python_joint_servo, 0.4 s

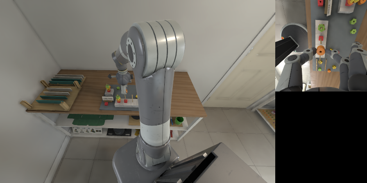R joints 19 11 7 116 -18 62 7, 499 -95 200, 0 0 -100, 82 -57 0, 24, tips 0 -26 175, 30 105 172, 0 21 177, -30 102 174. Torso joints 702. Base. Head -33 49. Camera 5 114 788, 55 -36 -75, -55 -84 0
arm.servo_j([0.332, 0.187, 0.130, 2.026, -0.321, 1.087, 0.128])
arm.gripper.move(0.024)
arm.move_thumb(0.000, -0.026, 0.175)
arm.move_index(0.030, 0.105, 0.172)
arm.move_middle(0.000, 0.021, 0.177)
arm.move_ring(-0.030, 0.102, 0.174)
torso.move(0.702)
base.move(0.000, 0.000, 0.000)
head.move(-0.578, 0.854)

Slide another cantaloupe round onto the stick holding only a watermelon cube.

arm.servo_j([0.319, 0.222, 0.133, 2.037, -0.311, 1.033, 0.165])
arm.gripper.move(0.010)
arm.move_thumb(0.000, -0.020, 0.173)
arm.move_index(0.030, 0.109, 0.169)
arm.move_middle(0.000, 0.012, 0.175)
arm.move_ring(-0.030, 0.107, 0.170)
head.move(-0.577, 0.854)
